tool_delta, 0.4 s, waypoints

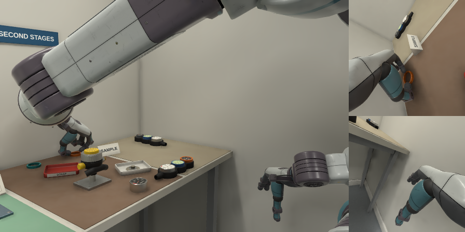R 332 436 902, -8 95 30, -3 -30 95, 119, tips 21 -14 152, 30 130 154, 6 130 155. L -395 326 1072, -30 93 23, -60 1 -80, 22, tips 24 -28 134, 25 -86 135, 9 -54 85. Base. Camera 1184, 0 16 99, 100 -1 0

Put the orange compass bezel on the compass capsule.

R500500500t500500500i500500500 L495494488500500500485t500497498i501504499m500499496 B500500500
